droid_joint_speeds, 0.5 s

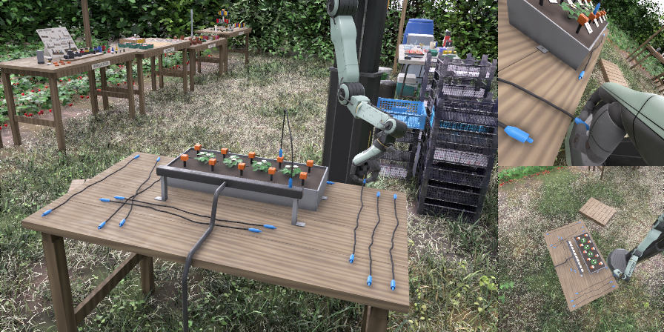R joints -62 18 69 -22 -104 129, 363 367 766, -5 15 -99, 35 -92 -16, 0, tips 22 42 128, 25 67 130, 8 54 76, -13 51 67. Torso joints 734. Base. Camera 1928 1111 1507, -69 -62 -38, -67 74 3

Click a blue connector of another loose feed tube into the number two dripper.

[0.00, 0.02, -0.08, 0.02, 0.04, 0.03, 1.00, 0.000, 0.000, 0.000, 0.000, 0.000, 0.000, 0.000, 0.000, 0.000, 0.000, 0.000, 0.000, 0.000, 0.000, 0.000, 0.000]
